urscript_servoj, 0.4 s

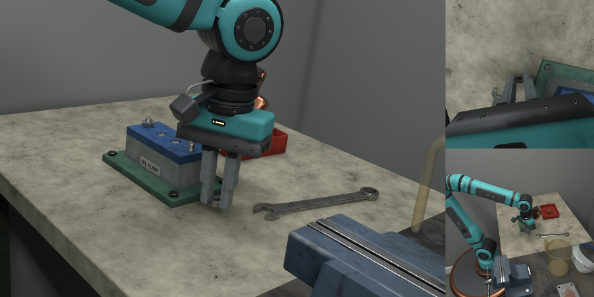R joints 19 -24 135 0 69 -44, 376 -106 25, 0 0 -100, -43 90 0, 16. Camera -76 -586 339, 64 68 -35, 75 -65 11
servoj([0.3267, -0.4112, 2.3477, 0.0011, 1.2080, -0.7764])
rq_move(217)

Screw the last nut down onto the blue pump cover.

servoj([0.2734, -0.4500, 2.2052, -0.0011, 1.3863, -1.6491])
rq_move(254)
